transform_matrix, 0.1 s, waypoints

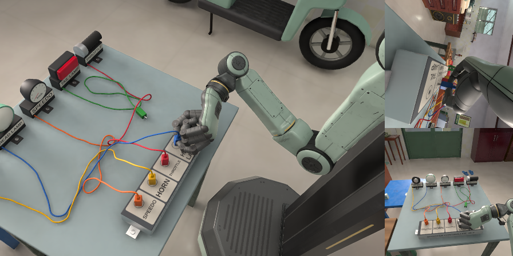R 473 89 79, 75 49 -45, -51 86 8, 3, tips 21 39 128, 25 70 131, 8 54 76, -14 52 68. Base. Camera 407 545 827, 3 -56 -83, -96 -24 13
matrix: -0.423 -0.513 0.747 0.473 -0.175 0.855 0.488 0.089 -0.889 0.075 -0.452 0.079; gripper: 0.003; thumb: 0.021 0.039 0.128; index: 0.025 0.070 0.131; middle: 0.008 0.054 0.076; ring: -0.014 0.052 0.068
base: 0.000 0.000 0.000

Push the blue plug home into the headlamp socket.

matrix: -0.425 -0.513 0.746 0.475 -0.176 0.855 0.487 0.089 -0.888 0.075 -0.454 0.072; gripper: 0.000; thumb: 0.024 0.057 0.119; index: 0.028 0.051 0.120; ring: -0.014 0.051 0.068
base: 0.000 0.000 -0.001
